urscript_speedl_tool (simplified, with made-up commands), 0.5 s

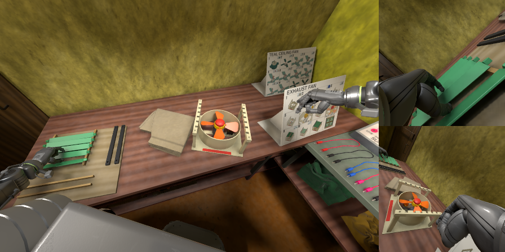R 404 332 364, -27 95 13, -60 -27 75, 0, tips 18 37 68, 15 40 104, 5 36 63, -8 34 56, -18 32 50. L -617 579 318, -7 90 43, 15 44 -89, 17, tips 12 -18 105, 13 -60 105, 5 -36 63, -8 -34 56, -18 -33 50. Base. Head 14 49. Camera 1414, 0 75 66, 100 0 0

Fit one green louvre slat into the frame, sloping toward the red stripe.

right: speedl(in_tool([0.000, 0.000, 0.000, 0.00, 0.00, 0.00]), a=5)
right: rq_move(255)
right: set_thumb([0.000, 0.000, 0.000])
right: set_index([0.000, 0.000, 0.000])
right: set_middle([0.000, 0.000, 0.000])
right: set_ring([0.000, 0.000, 0.000])
right: set_little([0.000, 0.000, 0.000])
left: speedl(in_tool([-0.002, 0.000, 0.006, 0.00, 0.00, 0.00]), a=5)
left: rq_move(255)
left: set_thumb([0.001, -0.013, -0.003])
left: set_index([0.000, 0.015, -0.002])
left: set_middle([0.000, 0.000, -0.002])
left: set_ring([0.000, 0.000, 0.000])
left: set_little([0.000, 0.000, 0.000])
set_base([0.000, 0.000, 0.000])
set_head([0.00, 0.00])
